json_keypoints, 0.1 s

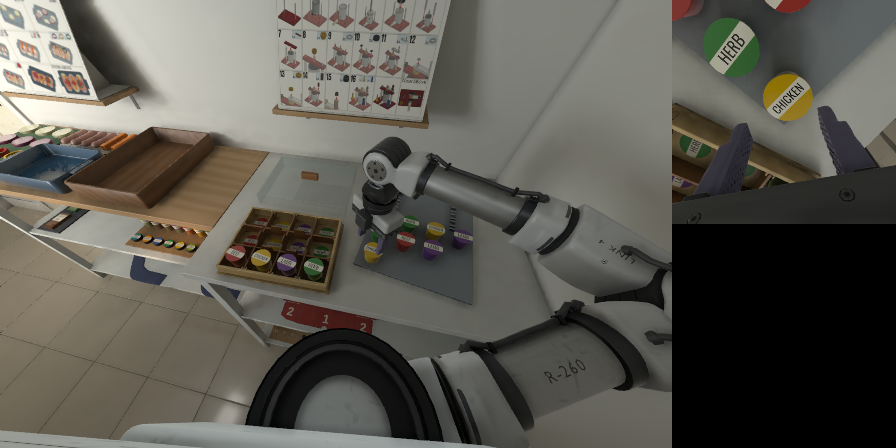R 584 -61 92, 0 0 -100, -79 -61 0, 58. Base. Camera 248 4 534, 65 4 -76, 6 -100 0
{"arm": {"points": [583.5, -61.3, 212.1, 614.8, -36.9, 92.3, 552.7, -84.6, 91.9]}, "base": [0.0, 0.0, 0.000]}

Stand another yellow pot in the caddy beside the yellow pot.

{"arm": {"points": [585.1, -71.6, 211.6, 616.5, -47.8, 91.7, 554.4, -95.5, 91.5]}}
